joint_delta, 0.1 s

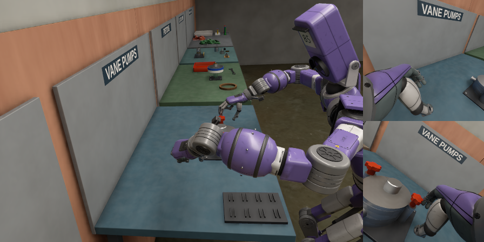R joints 112 73 -85 127 -138 47 -125, 542 -204 107, 32 10 -94, 90 28 34, 54, tips 15 13 124, 22 83 125, 7 81 125, -10 40 66. L joints 125 73 -85 79 -60 61 -172, 576 346 193, -5 -57 -82, -100 9 0, 53, tips 15 -13 124, 24 -81 126, 6 -81 125, -10 -40 66. Torso joints 370. Base. Camera 325 1106 698, 31 -85 -42, -95 -31 -6

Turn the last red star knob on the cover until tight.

R490493506548469538542497t500500500i501494499m500500500r500500500 L499499500496502501496501t500500500i500500500m500500500r500500499
